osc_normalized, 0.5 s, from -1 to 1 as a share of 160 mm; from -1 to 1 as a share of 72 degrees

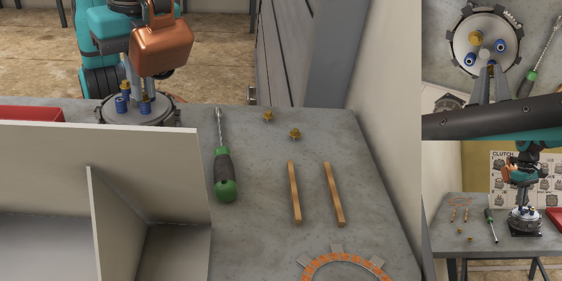R 580 200 115, 0 0 -100, -47 88 0, 9. Camera 1064 284 391, -79 2 -61, 3 100 0

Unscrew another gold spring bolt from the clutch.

[0.000, -0.001, 0.004, -0.002, -0.002, 0.792, 1.00]
